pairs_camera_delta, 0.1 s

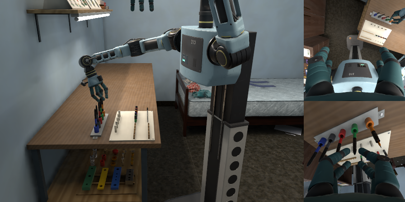R -281 -16 1400, 37 91 20, 35 -34 88, 17, tips 19 -17 131, 19 17 131, -19 16 131, -19 -17 131. L -39 -356 942, 0 94 35, -32 -33 89, 112, tips 19 66 131, 19 -66 131, -19 -66 131, -19 66 131. Base. Camera 614, 0 -94 -35

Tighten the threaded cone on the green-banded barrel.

R: position x=+0 y=-4 z=+10 rotation rx=+0.5 ry=-37.9 rz=-14.2 grip=+1 thumb thumb_x=+0 thumb_y=+0 thumb_z=+0 index index_x=+0 index_y=+1 index_z=+0 middle middle_x=+0 middle_y=+0 middle_z=+0 ring ring_x=+0 ring_y=+0 ring_z=+0 | L: position x=+0 y=+0 z=+0 rotation rx=+0.1 ry=+0.0 rz=-0.1
